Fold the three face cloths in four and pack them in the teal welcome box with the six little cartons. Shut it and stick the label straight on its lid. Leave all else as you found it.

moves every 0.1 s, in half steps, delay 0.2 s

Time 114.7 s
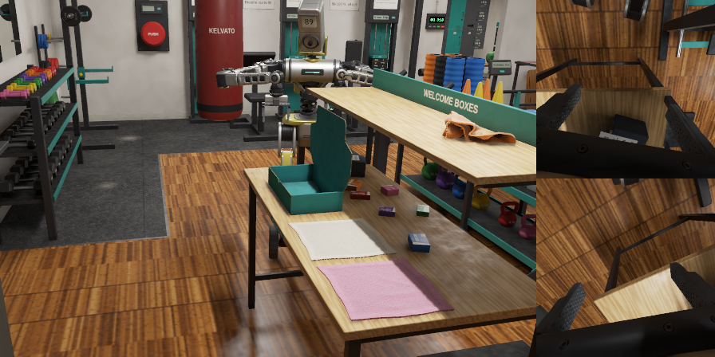C519 R513640864500600500600500499110e448593894 L591635872500600500600500498110e662593879

hold
E491500
E468502
E435503
E401505
E375506
E363507
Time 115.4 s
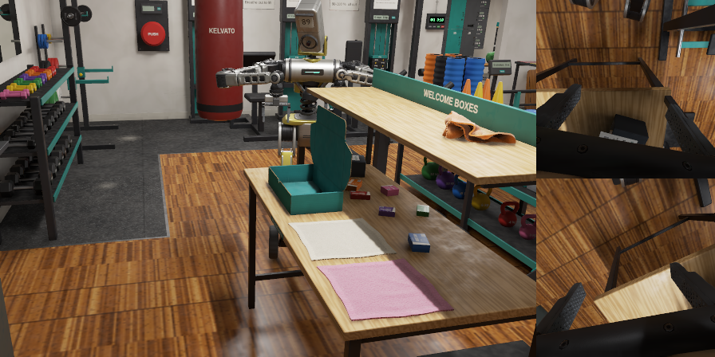C519 R513640864500600500600500499110e448593894 L591635872500600500600500498110e662593879

E365506
E381506
E410504
E446503
hold
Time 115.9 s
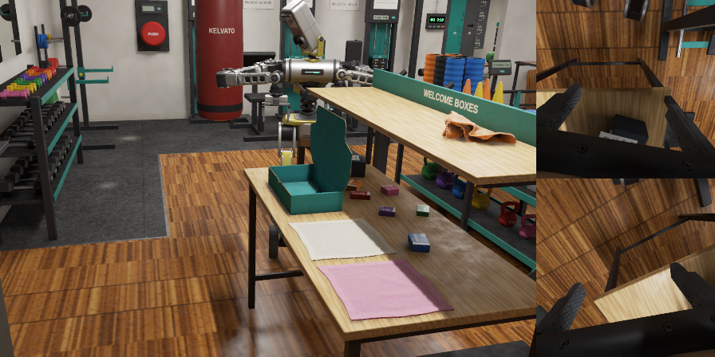C519 R513640864500600500600500499110e448593894 L591635872500600500600500498110e662593879

hold
hold
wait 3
E502499
E511499
E529498
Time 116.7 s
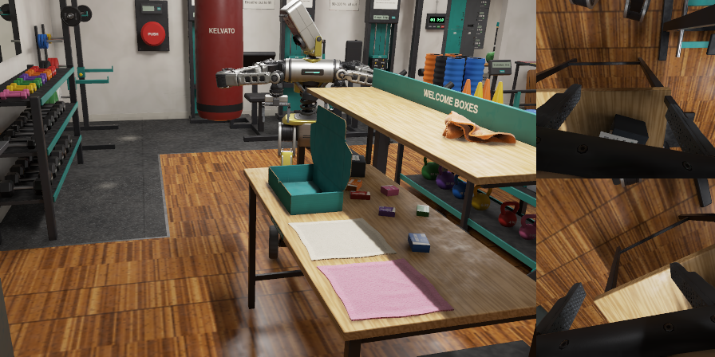C519 R513640864500600500600500499110e448593894 L591635872500600500600500498110e662593879

E553497
E578495
E602493
E623491
E642490
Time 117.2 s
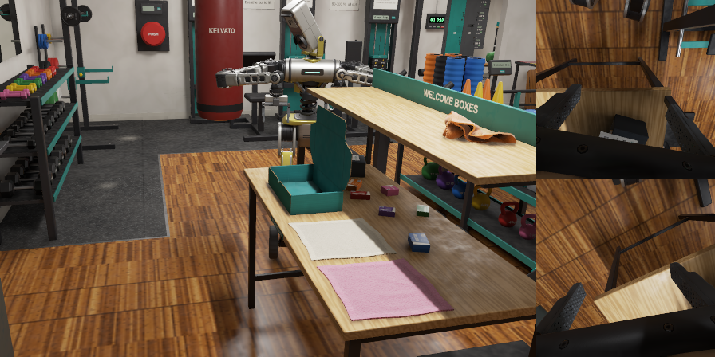C519 R513640864500600500600500499110e448593894 L591635872500600500600500498110e662593879

E658489
E671489
E679488
E683488
E682488
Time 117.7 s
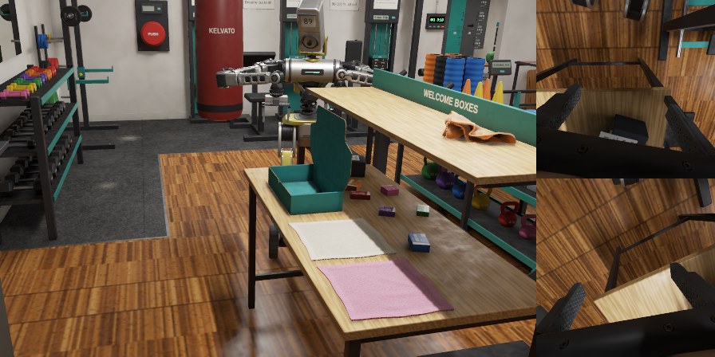C519 R513640864500600500600500499110e448593894 L591635872500600500600500498110e662593879

E677488
E668489
E656489
E640491
E620492
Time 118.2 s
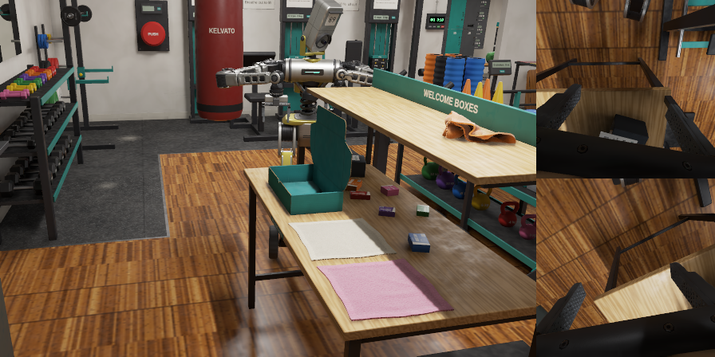C519 R513640864500600500600500499110e448593894 L591635872500600500600500498110e662593879

E597494
E572495
E546497
hold
hold
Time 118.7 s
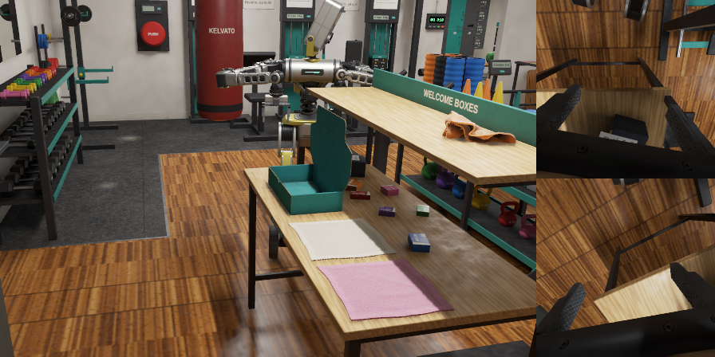C519 R513640864500600500600500499110e448593894 L591635872500600500600500498110e662593879

hold
hold
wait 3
E490509
E469529
E446551
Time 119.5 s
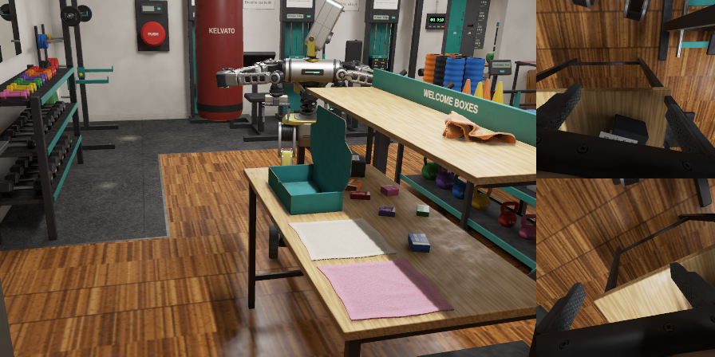C519 R513640864500600500600500499110e448593894 L591635872500600500600500498110e662593879

E436560
E449548
hold
hold
hold
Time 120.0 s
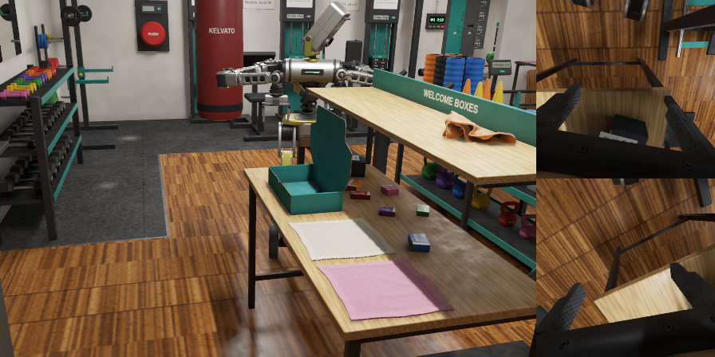C519 R513640864500600500600500499110e448593894 L591635872500600500600500498110e662593879

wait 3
E499500
E488508
E462525
E428547
E397567
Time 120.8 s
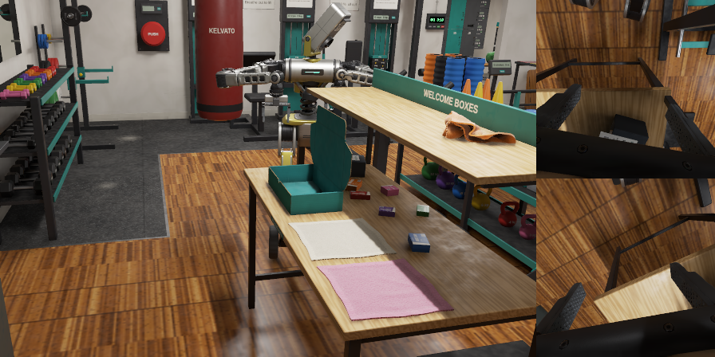C519 R513640864500600500600500499110e448593894 L591635872500600500600500498110e662593879

E379579
E377580
E394569
E426548
hold
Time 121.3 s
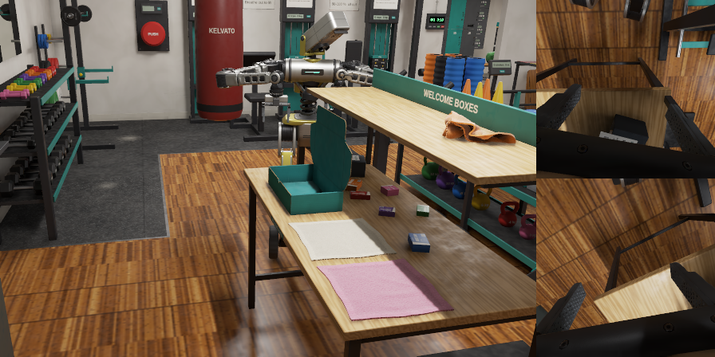C519 R513640864500600500600500499110e448593894 L591635872500600500600500498110e662593879

hold
hold
hold
hold
hold
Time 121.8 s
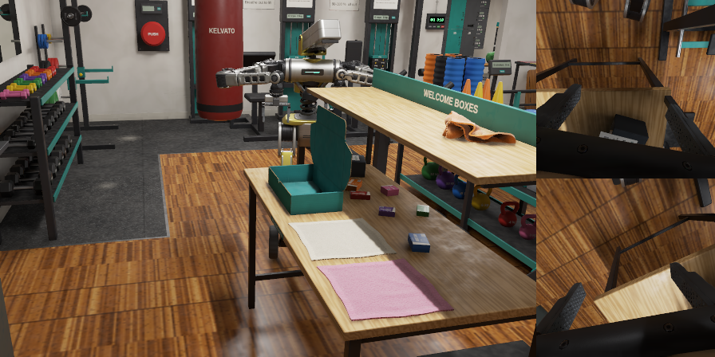C519 R513640864500600500600500499110e448593894 L591635872500600500600500498110e662593879

L501500504502500501500
L500498525513500500500
L500496549526500498500
L500494561532500498500
L502490562534500499500
L502486562534500501500
L501482559534500501500
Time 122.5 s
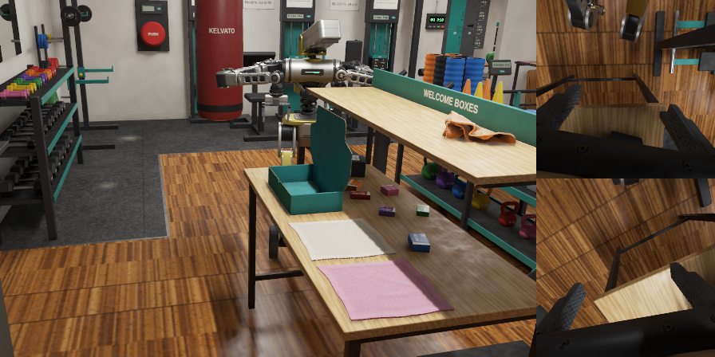C519 R513640864500600500600500499110e448593894 L591634880500599515600500498110e661594879

L501478559534500499500
L501474558534500499500
L500472555532500498500
L500472549530500500500
L500480532521500501500
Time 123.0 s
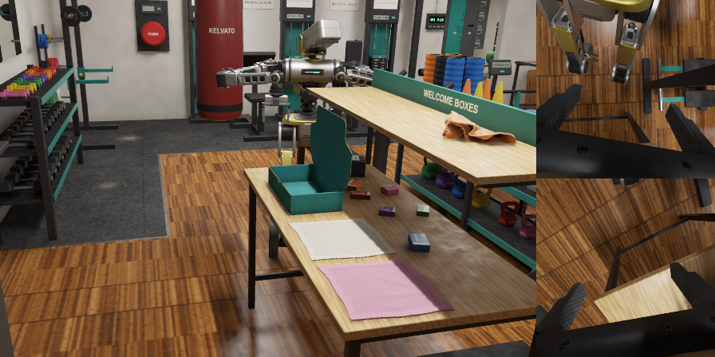C519 R513640864500600500600500499110e448593894 L591628898501588547600500498110e661596879

hold
hold
hold
R500496500 L500496500
R500482500e500482500 L500484500e500480500
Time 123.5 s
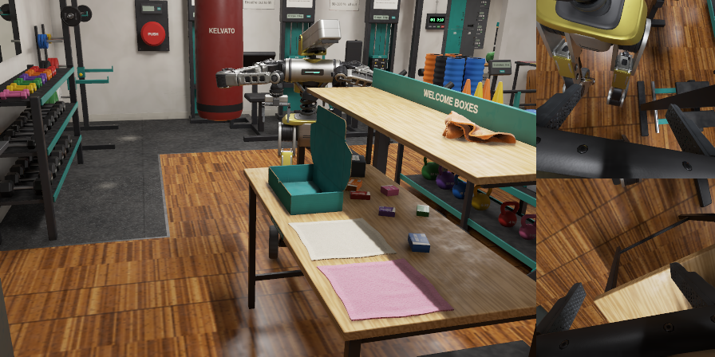C519 R513640864500600500600500499110e448593894 L591625903500582557600501499110e661597879

R500466500e500464500 L500466500e500462500
R500452500e500454500 L500454500e500452500
R500448500e500454500 L500448500e499450497
R500452500e501458498 L501452498e496456499
R500458500e500460500 L500458500e498460499
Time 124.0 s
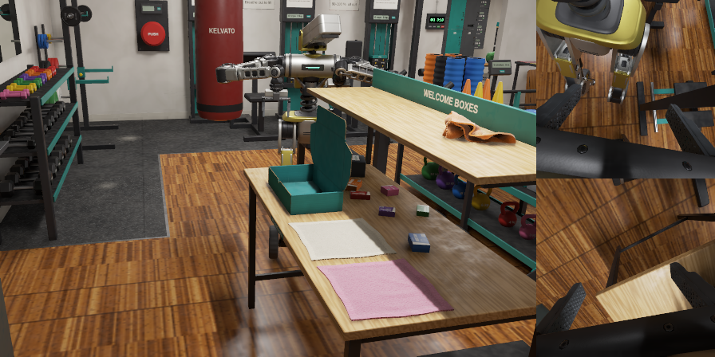C519 R513631864500600500600500499110e448586894 L591617904500582557600501499110e661590879

R500468500e500462500 L500468500e499464502
Re499476502 L500484500e501476503
R500498500
hold
hold
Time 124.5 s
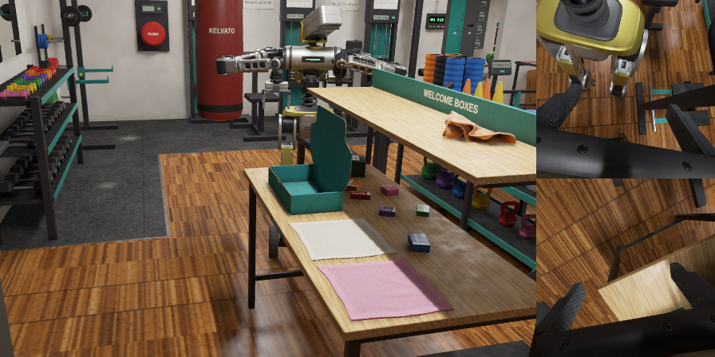C519 R513623864500600500600500499110e448576894 L591609903500582557600500499110e661580879

hold
E500499
E495483
E487455
E477421
E470398
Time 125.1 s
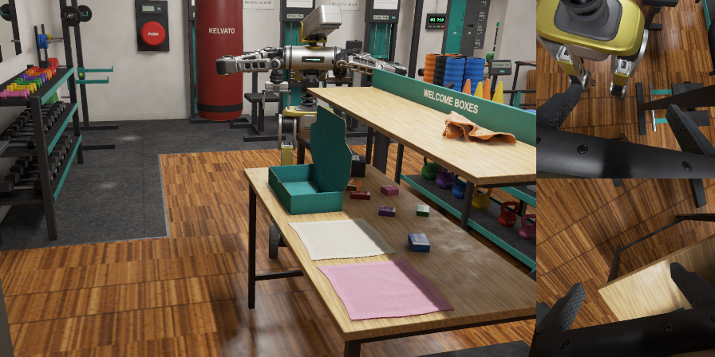C519 R513623864500600500600500499110e448576894 L591609903500582557600501499110e661580880

E468393
E473409
E483441
hold
hold
